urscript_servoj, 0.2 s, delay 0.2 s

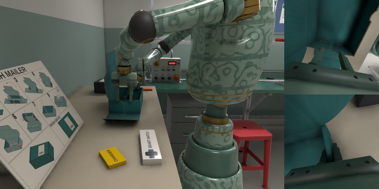R joints 50 42 -84 106 47 -80 100, 457 -191 21, 46 -2 -89, -4 -100 0, 13. L joints 82 15 -105 88 101 -84 9, 440 38 81, 2 -1 -100, -100 3 -2, 49. Torso joints 384. Base. Camera 334 938 361, 2 -96 -28, -100 -3 1
servoj([0.8766, 0.7384, -1.4600, 1.8414, 0.8131, -1.4022, 1.7454]) # right
rq_move(224) # right
servoj([1.4230, 0.2641, -1.8331, 1.5366, 1.7571, -1.4682, 0.1651]) # left
rq_move(141) # left
set_torso([0.384])
set_base([0.000, 0.000, 0.0000])

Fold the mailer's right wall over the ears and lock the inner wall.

servoj([0.8527, 0.7293, -1.4701, 1.8065, 0.7414, -1.3606, 1.7482]) # right
rq_move(254) # right
servoj([1.4048, 0.2560, -1.8390, 1.5097, 1.7495, -1.4609, 0.1491]) # left
rq_move(136) # left
set_torso([0.383])
set_base([0.000, 0.000, -0.0002])
